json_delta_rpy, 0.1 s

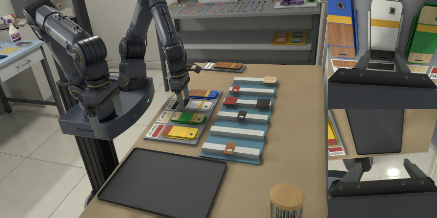R 340 -466 228, 0 0 -100, 1 -100 0, 110. L 387 9 33, 9 0 -100, 1 -100 0, 61. Base. Camera 866 -1118 712, -40 77 -50, 91 38 -14

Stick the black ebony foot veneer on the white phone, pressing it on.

{"left": {"rotation": {"roll": 0.1, "pitch": -0.1, "yaw": 0.0}, "grip": 0.69}}
